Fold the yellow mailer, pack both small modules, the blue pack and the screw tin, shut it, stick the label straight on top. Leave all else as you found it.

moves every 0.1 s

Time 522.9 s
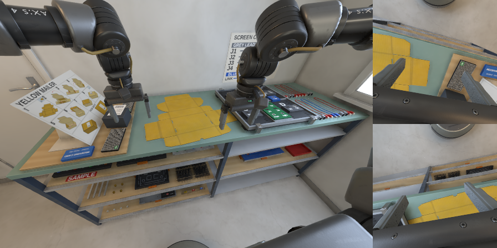C540 R547576338500600500403500476110e604500313 L449575346500600500403500476110e418501291 E486540

hold
R500498500 L500498500
R500493500e500493500 L500493500e500493500
R500486500e500486500 L500487500e500486500
R500480499e500480500 L500480499e499480500
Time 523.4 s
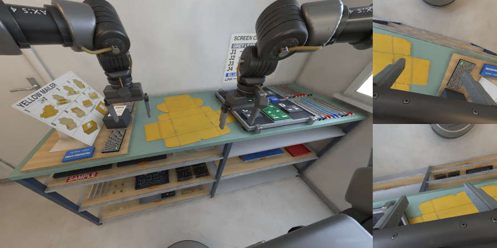C540 R547576338500600500403500476110e604500313 L449574346500600500403500476110e418500291 E486540

R500475499e500477499 L500475499e501477499
R500471500e499474498 L500470500e502474498
R500473500e499475499 L500473500e502475499
R500476500e500477500 L500477500e500477500
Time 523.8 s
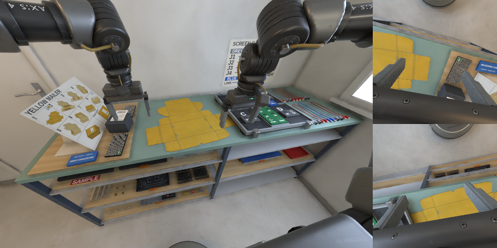C540 R547575338500600500403500476110e604498313 L449573346500600500403500476110e418498291 E486540

R500478500e500478501 L500478500e500478500
R499477500e500477500 L500477500e500477500
R500477499e500477500 L500477500e500477500
R500477499e500477500 L500477499e499477500
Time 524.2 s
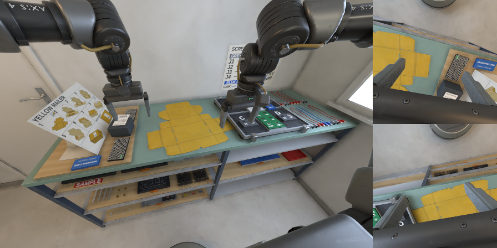C540 R547575338500600500403500476110e604499313 L449573346500600500403500476110e418500291 E486540

R500477500e500477500 L500477500e499477500
R500477500e500477500 L500477500e500477500
R500478500e500478500 L499478500e500478500
R500478500e500478500 L500478500e500478500
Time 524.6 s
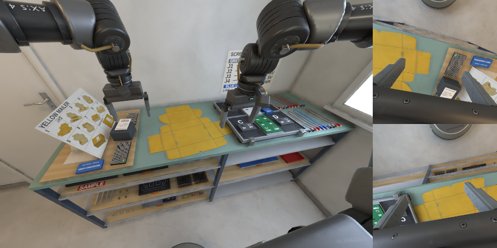C540 R547575338500600500403500476110e604499313 L449573346500600500403500476110e418500291 E486540

R500478500e500478500 L500478500e499478500
R500480500e500479501 L500480500e499479501
R500486499e500482503 L500486499e497482502
R500493500 L500493500
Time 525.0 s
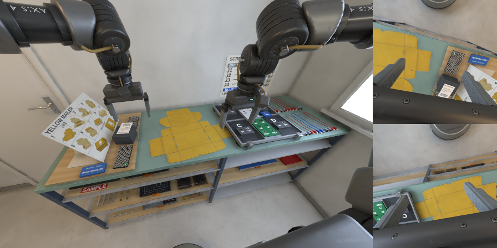C540 R547576338500600500403500476110e604500313 L449574346500600500403500476110e418500291 E486540

L500498500
hold
hold
hold
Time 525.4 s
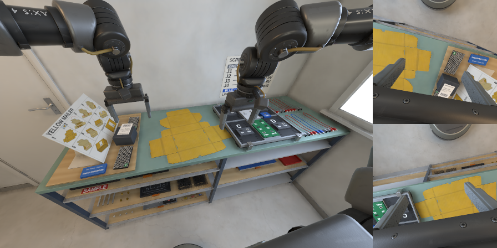C540 R547577338500600500403500476110e604500313 L449575346500600500403500476110e418501291 E486540

hold
R499499499
L499501500500502500500
L497503499500505500500
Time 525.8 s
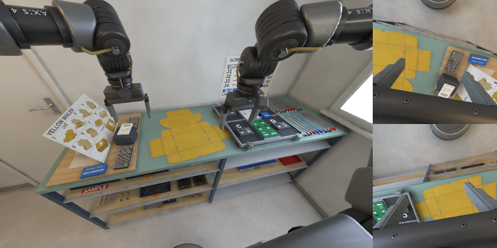C540 R547576338500600500403500476110e604500313 L449575346500600500403500476110e418501291 E486540

L495505498500509501500
L494507496499514501500
L492510495499519501500e491505501
L491513494499523501500e487507502
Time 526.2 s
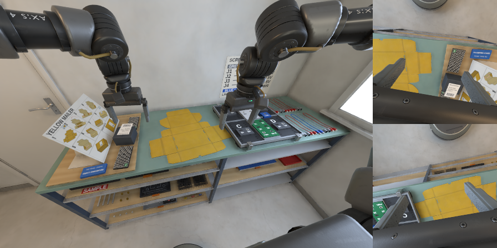C540 R547576338500600500403500476110e604500313 L447577345499600499400499490110e415501291 E486540

L489515493499526501500e486507501
L487517492499530501500e485507500
L486519490498534501500e483509500
L487520488498538501500e482509500
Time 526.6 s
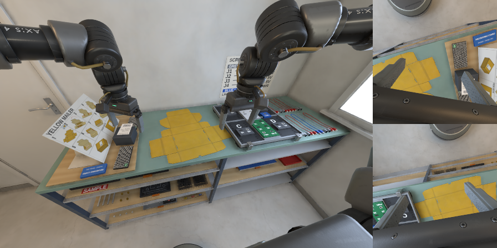C540 R547577338500600500403500476110e604500313 L442584341497600499406498534110e409505292 E486540

L487521487498540501500e482510499
L486523486498542500500e480511498
L486523485498544500500e480511498
R500499500 L486523483498545500500e479511498
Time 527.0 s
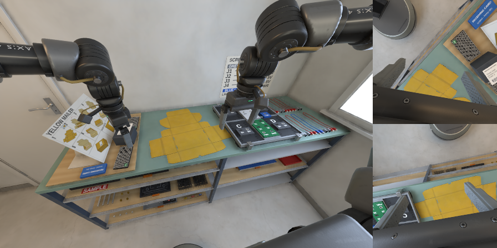C540 R547576338500600500403500476110e604500313 L437593336495600498440499580110e401509291 E486540

L487524482498547500500e479513498
L489523481497547499500e480513497
L490522480497547499500e481513496
L490521480498546499500e480513495
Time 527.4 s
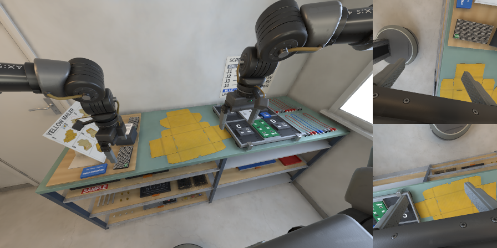C540 R547576338500600500403500476110e604500313 L432603329495600498499502600110e393514290 E486540

L491521480498546498500e480513495
L493519480498543498500e481512495
L494517480499541498500e483512495
L495516481499539498500e484513495
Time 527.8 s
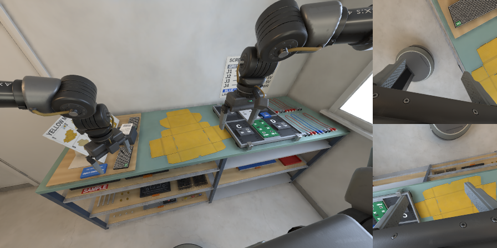C540 R547577338500600500403500476110e604500313 L429611321496600499556503583110e386519288 E486540

L496514482500536498500
L497513483500533498500
L497511484500529498500
L498509487500525499500
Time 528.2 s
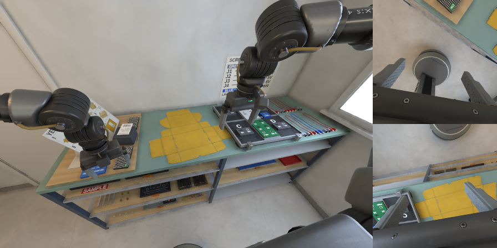C540 R547576338500600500403500476110e604500313 L428616314499600500588501548110e380523286 E486540

L498507489500520499500
L499505491500516499500
L499504493500511499500
L500503496500507499500
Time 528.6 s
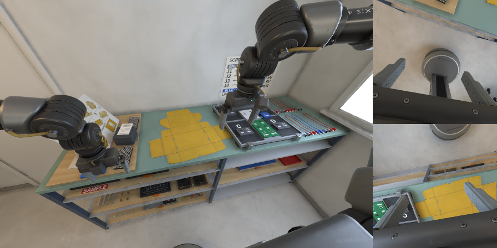C540 R547576338500600500403500476110e604500313 L427618311500600500596500528110e378524284 E486540

hold
hold
L500499500
hold
hold
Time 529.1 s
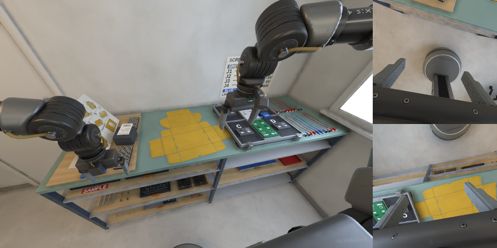C540 R547576338500600500403500476110e604500313 L427618310500600500597500524110e377525284 E486540

hold
R500501500500498500500
R499502500500495500500
R498504501500491500500
R497506501500486499500
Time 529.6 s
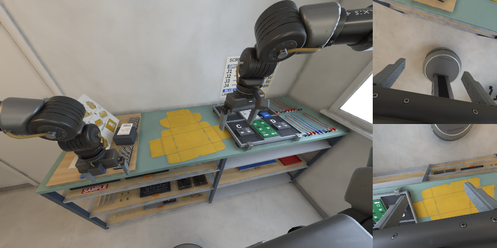C540 R547577338500600500405500470110e603500314 L427618310500600500597500524110e377525284 E486540

R497508502500482499500
R496510502500478499500
R496512502500475499500
R495513502500471499500
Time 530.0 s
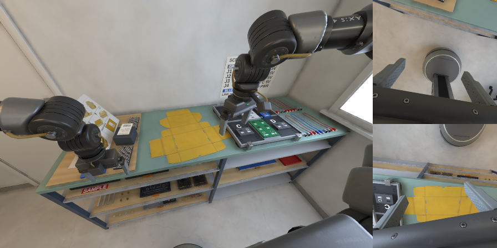C540 R545581339501600500417501444110e601502316 L427618310500600500597500524110e378525284 E486540

R495514502500468499500
R494516502500465500500
R493518501500462499500
R492519501500459499500
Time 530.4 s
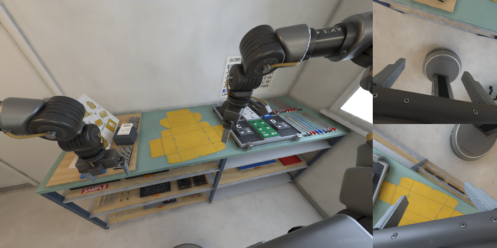C540 R543588340502600501452501412110e599505320 L427618310500600500597500524110e377525284 E486540

R492519501499458499500
R492520500499457499500
R491520500499456500500
R491521499499454500500
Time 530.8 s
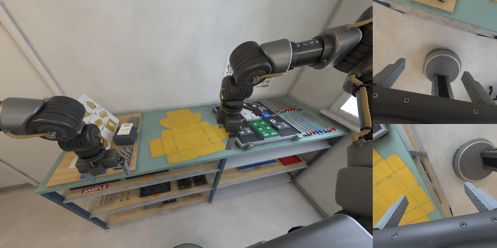C540 R540594340503600501502501400110e595509324 L427618310500600500597500524110e378525284 E486540

R491520498499455500500
R491521497499455500500
R491520497499456500500
R491520497499457500500
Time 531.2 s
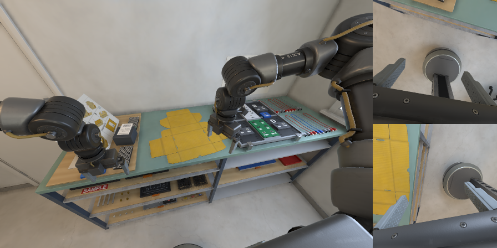C540 R536604339502600501566499425110e591513328 L427618310500600500597500524110e378525284 E486540

R491519496499459500500e492515510
R492518496499462500500
R493516496499464501500
R493515496499466501500
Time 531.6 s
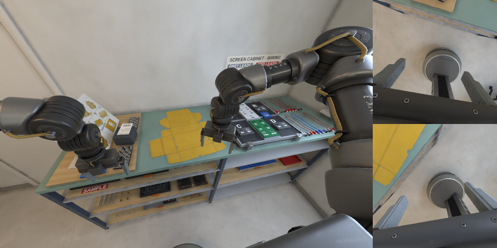C540 R533611338502600500595498469110e588518332 L427618310500600500597500524110e378524284 E486540

R493514495500469501500
R494512495500473501500
R495510496500477501500
R496508497500481500500
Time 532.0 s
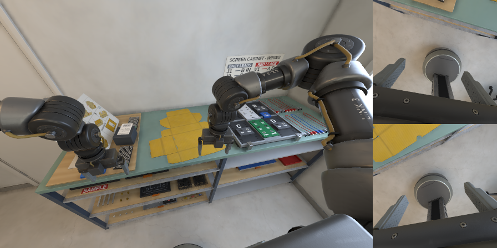C540 R530616336500600500600500507110e586522334 L427618310500600500597500524110e378524284 E486540

R497507497500485500500
R497505498500490500500
R498503499500494501500
hold
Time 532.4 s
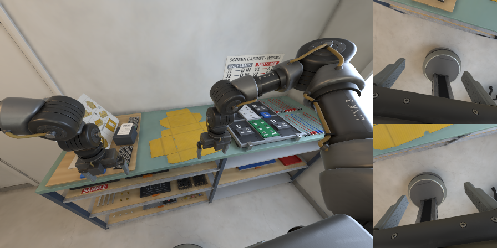C540 R529618335500600500597500523110e585523335 L427618310500600500597500524110e378524284 E486540

hold
hold
B501500498
B503500491
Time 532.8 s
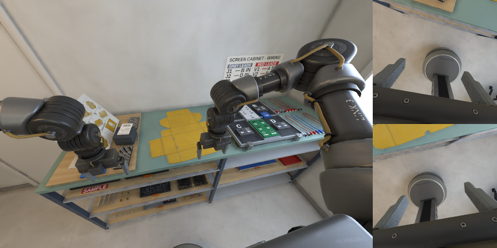C540 R529618335500600500597500524110e585524335 L427618310500600500597500524110e377524284 E486540

B506500479
R502500500 B509500466
R503501501 L502500502 B512499455
B515499445
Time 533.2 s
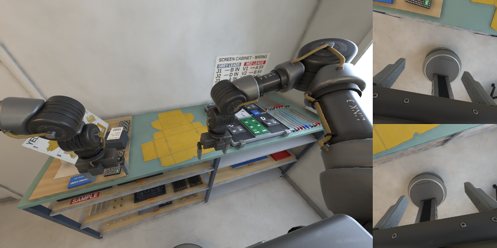C540 R530618335500600500597500524110e588524334 L427618310501600500597499524110e379524288 E486540

B517499439
L501500500 B519499431
B521499425
R501500500 B522498422
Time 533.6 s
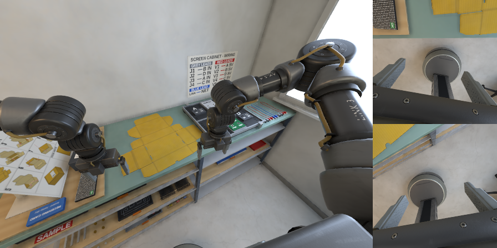C540 R530618335500600500597500524110e589524334 L428618310500600500597500524110e380524289 E486540

R502500500 L502500501 B522498420
B522498421
B521498425
B521498427
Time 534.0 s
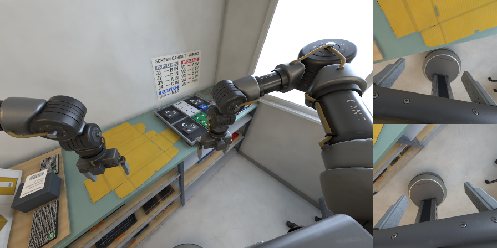C540 R530618335500600500597500524110e585524334 L428618310500600500597500524110e378525284 E486540

B519499432
B517499440
B514499448
L499499499 B512499458
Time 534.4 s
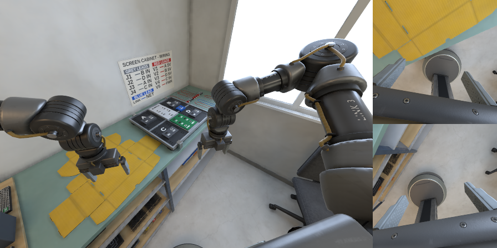C540 R530618335500600500597500524110e587524334 L428618310500600500597500524110e379524287 E486540

R499499499 L499499498 B509499469
R498499499 B505499481
L498500498
R498499498 B502500505
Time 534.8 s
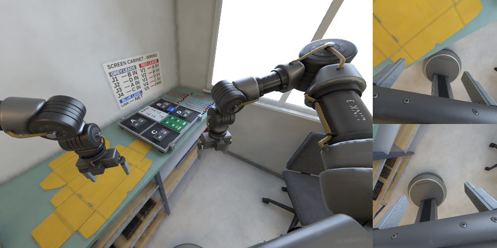C540 R529618335500600500597500524110e585524334 L427618310500600500597500524110e378524284 E486540

B505500518
B509500530
R498501502 L498501501 B512500542
B515500552
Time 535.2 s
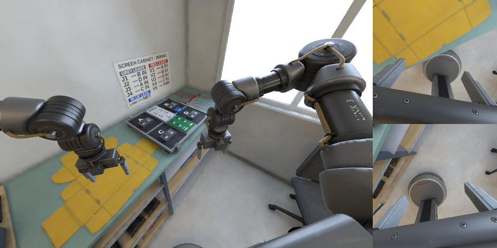C540 R529618335499600500597500524110e585524335 L427618310500600500597500524110e377525284 E486540

R497500501 B518501561
L498500498 B520501569
B521501574
B523501580
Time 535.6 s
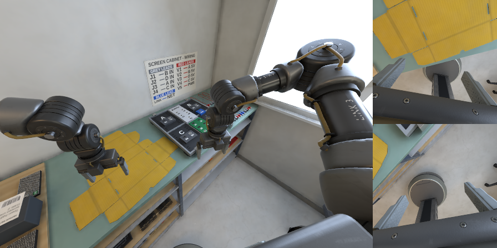C540 R529618335500600500597500524110e585524335 L427618310500600500597500524110e377525284 E486540

B524502583
B525502584
B524502582
B523502579
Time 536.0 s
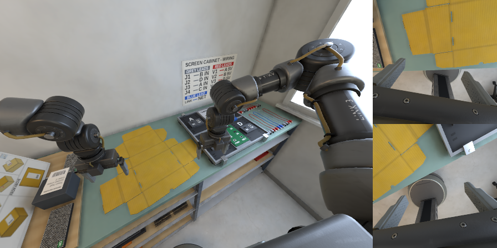C540 R529618335500600500597500524110e580524338 L427618310500600500597500524110e375525281 E486540

R500499499500499500500 B521501572
B520501566
R501500499500500500500 B517501558
B514501549
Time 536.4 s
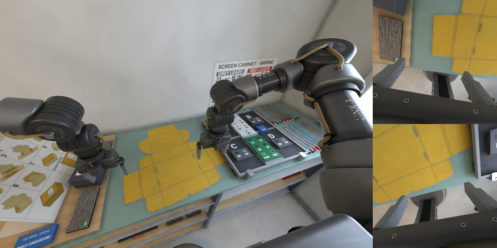C540 R529618335500600500597500525110e585524335 L427618310500600500597500524110e377525283 E486540

R501500499 B511501538
L501499500 B507500524
R502499499 B504500512
R503499499 L503499500
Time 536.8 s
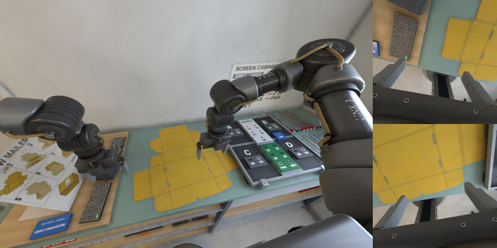C540 R529618335500600500597500524110e585524335 L427618310501600500597499524110e378524284 E486540

R503500499
hold
hold
hold
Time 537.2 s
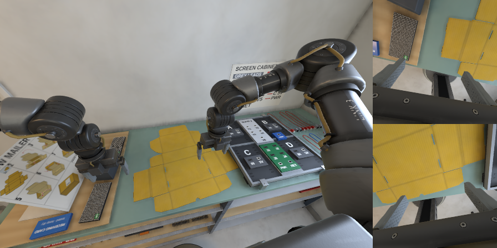C540 R529618335500600500597500524110e585524335 L427618310500600500597500524110e377525284 E486540

hold
hold
hold
E509508
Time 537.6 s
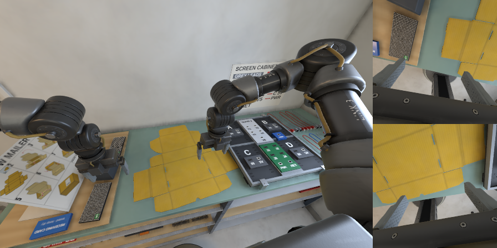C540 R529618335500600500597500524110e585524335 L427618310500600500597500524110e377525284 E486540

E530526
E552545
E558551
E543538
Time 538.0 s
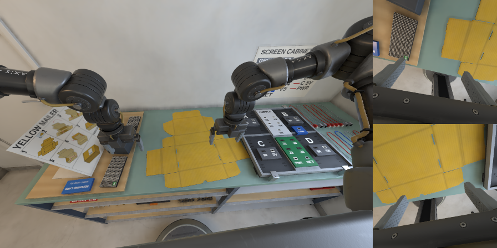C548 R546615331500600500600500508110e601521321 L442615322500600500600500508110e388522305 E495548

hold
hold
hold
hold
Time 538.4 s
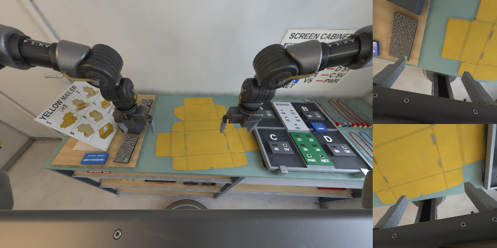C552 R554614328500600500600500500110e608519314 L449614328500600500600500500110e394520314 E500552

hold
hold
R507514520500499501493 L516514517500499499494
R513529540500498501487 L532528534500498499487
R519539553500498502500 L542537545500498499500
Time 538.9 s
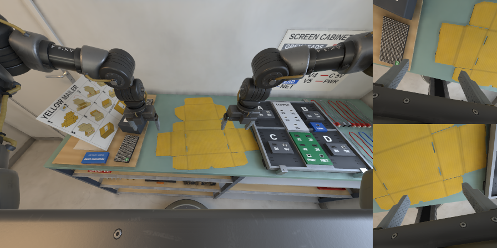C552 R558620338499600500600501502097e610524316 L457620337501600500600499502097e401524320 E500552

R521540555500498502488 L544538547500498499494
R520538553500498502500e491525511 L543537544500498498500
R517537550500498501493e485525513 L541536542501498498493
R516536550501498501500 L539535542501498498500
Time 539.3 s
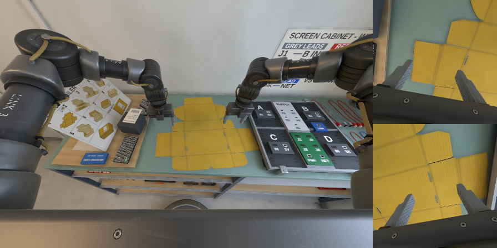C552 R565636358497600499600503504083e606535320 L473635353503600499600497504084e419537327 E500552

R517538550501498501497 L540537543501498498496
R515543543501498501500 L537542538501498499500
R511546532501498501500e481543510 L530545530
R505542516 L517543517
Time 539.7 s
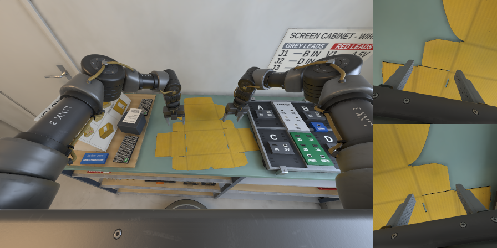C552 R570652372495600499600505507080e597549324 L486651367504600499600496507080e440551329 E500552

R501534505 L506536506
R498524500 L500527500
R498518499 L499519499501500499500
R499510500 L500511501
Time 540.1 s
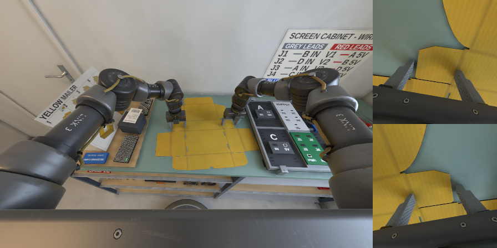C552 R570661374495600499600505507080e595558326 L487661368505600500600495506080e447561329 E500552

hold
hold
R498502500 L503502500
R496501499 L506501500
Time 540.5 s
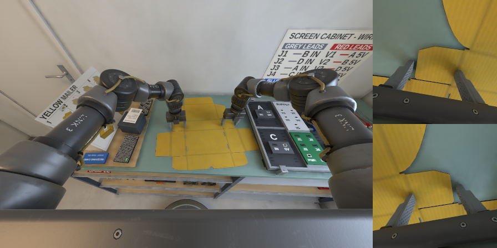C552 R570662374496600500600504507080e594559326 L487661368504600500600496507080e447561329 E500552

R494501499 L509500500
R493501499 L510500500
L507500499
R496500500
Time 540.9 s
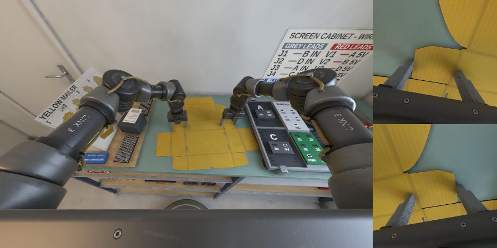C552 R568662373496600500600504507080e593559326 L489661368504600500600496507081e449561328 E500552

R496497499 L504497499500500499500
R496493499 L504493500
R495487500 L505487500
R493484500 L506484500
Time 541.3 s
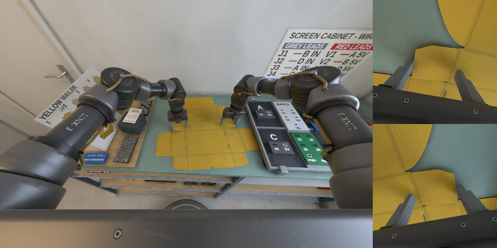C552 R568659373496600500600504507081e594557326 L489658368504600500600496507081e448560328 E500552

R491482499 L508482500e501486500
R489483499 L509483500e503485500
R491489499 L509488500
R493496500
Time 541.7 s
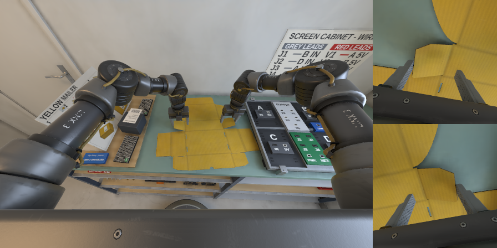C552 R567653373497600500600503507081e594553326 L491653368504600500600496507081e449555329 E500552

R495500500
hold
hold
R488498500 L500498499
R481495499 L497494499
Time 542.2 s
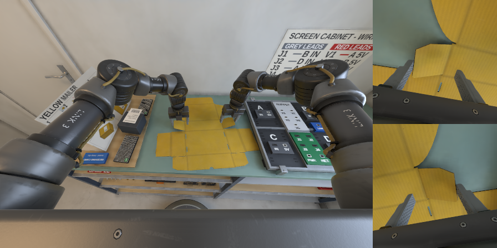C552 R565653373497600500600503507081e594553326 L490652368504600500600496507081e449555329 E500552

R475493498 L495492499
R473493498 L494492500
R473494498 L494493500
R474494499 L495494500
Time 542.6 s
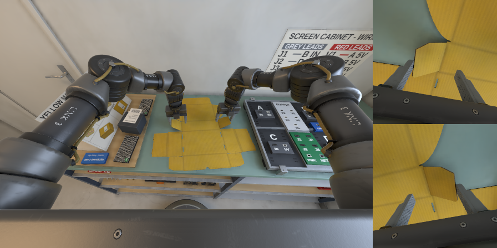C552 R557649373497600500600503507080e590551328 L488649368504600501600496507080e445552330 E500552

R474495499 L496495500
R478495499499500504490 L495494500500500498490
R483492498499500510500 L499492500501500491500
R487490498499500517480 L505491500501500483480
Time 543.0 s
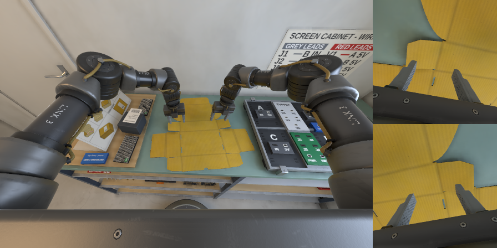C552 R549647372488599499599512507070e588550327 L487647367512599501599488507063e439550329 E500552

R486492498499500519500 L513493500501500481500
R480496499499500518487 L521496501501500482490
R476501499499500516500 L525501502501500484500
R476505499499500515500 L524505502501500485500
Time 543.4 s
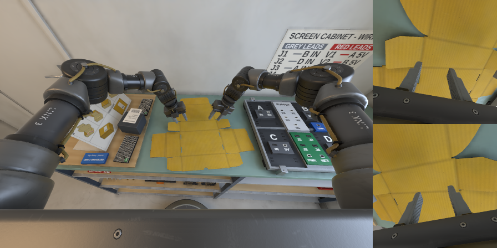C552 R542646371468595498594532507050e596554325 L494645368532595502594468506050e428554329 E500552

R476508498499500513500 L523509502501500487500
R476511498499500510500 L523512501501500490500
R479516498499500509500 L521516501500500492500
R483518498500500508500 L517518501500500493500
